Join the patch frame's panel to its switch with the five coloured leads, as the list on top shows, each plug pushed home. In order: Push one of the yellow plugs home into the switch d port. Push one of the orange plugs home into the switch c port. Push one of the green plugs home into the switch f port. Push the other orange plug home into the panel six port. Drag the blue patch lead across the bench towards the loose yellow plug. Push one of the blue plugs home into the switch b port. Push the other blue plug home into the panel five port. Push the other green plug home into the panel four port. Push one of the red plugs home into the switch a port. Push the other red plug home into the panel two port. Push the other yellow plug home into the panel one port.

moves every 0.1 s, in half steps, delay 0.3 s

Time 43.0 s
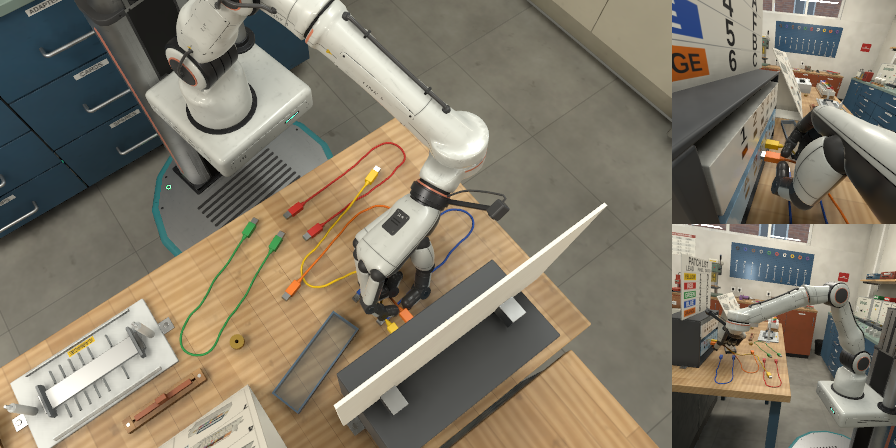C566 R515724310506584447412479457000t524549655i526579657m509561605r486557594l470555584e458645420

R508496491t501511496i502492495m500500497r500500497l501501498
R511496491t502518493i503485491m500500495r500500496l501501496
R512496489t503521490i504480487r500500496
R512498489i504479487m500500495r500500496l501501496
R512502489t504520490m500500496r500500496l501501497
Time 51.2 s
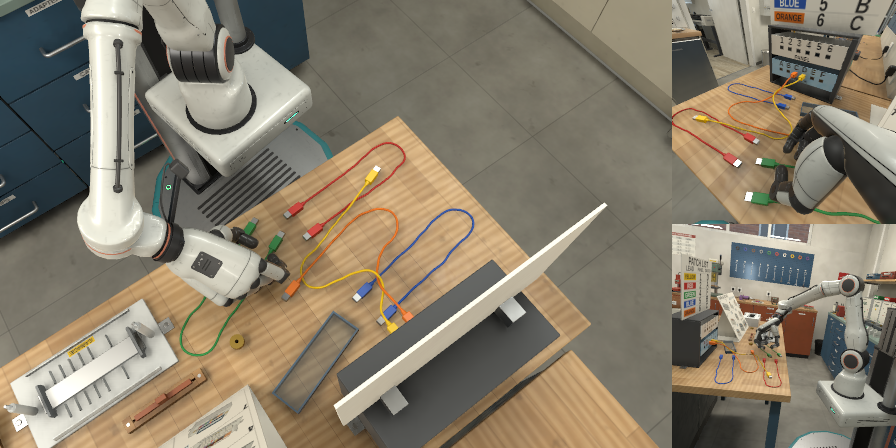C566 R457732343527586543578507437012t524543655i525591657m508562606r486557594l469556585e417633427

R502530501t500504500i500497500
R499522502t500506500i500495500
R499512502i500495500
R499510502i500494500
R500508503498498499500t498502500i500494500
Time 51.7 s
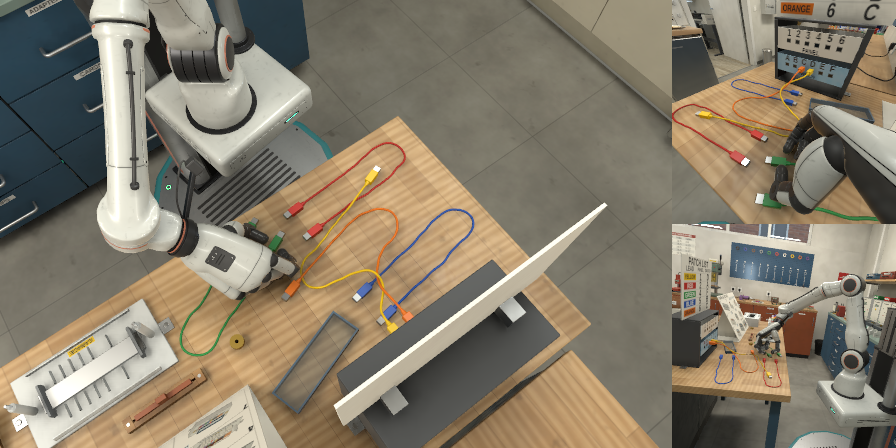C566 R459739345527586543578508437009t525545655i525589657m508561605r486557594l469556585e417633425

R499508504t498502500i501495500
Rt498498500i500499500
Rt498505497i501493496m500501498r500500498l501500498
Rt499513494i502487493m500500496r500500496l501500496
Rt500518491i503482490m500500495r500500496
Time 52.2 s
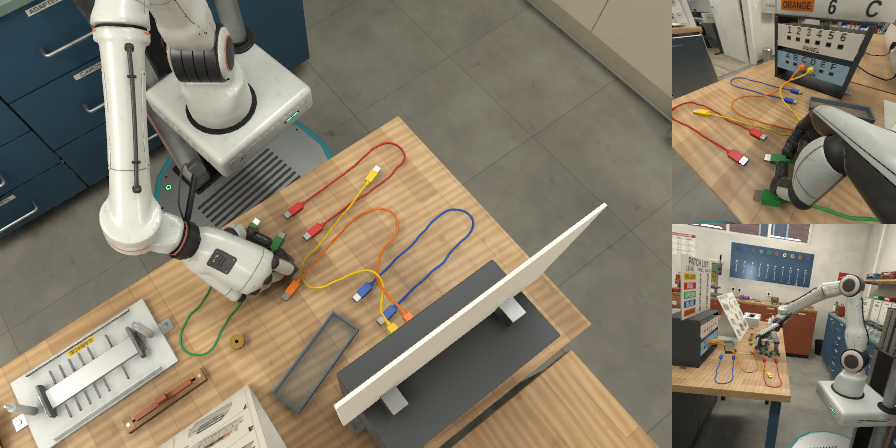C566 R459739345526587543578508437002t527549655i526583657m509561605r486557594l469556585e417633425

Rm500500495r500500496l501501496
Rt500518492i504481490m500500496r500500496l501501496
R499502504m500500496r500501496
R499496504m500500496r500501496l500501497
R499482504m500500496r500501496l500501497
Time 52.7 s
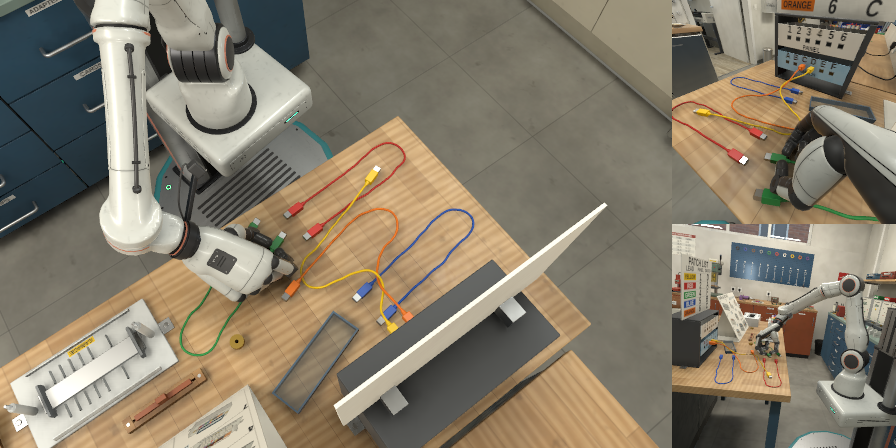C566 R459740345526587543578508438000t527551653i526582656m509562598r486557588l470557579e417633425

R499468502t500516492i503483490m500500496r500501496l500501497
R500464500498504499500t499512495i502487493m500500496r500501496l500501497
R501466498498508499500t499507497i501491495m500501496r499501496l500501497
R505472494495516496500r499502498l500501498
R508478491491524495500m500502498r499502499l500501499
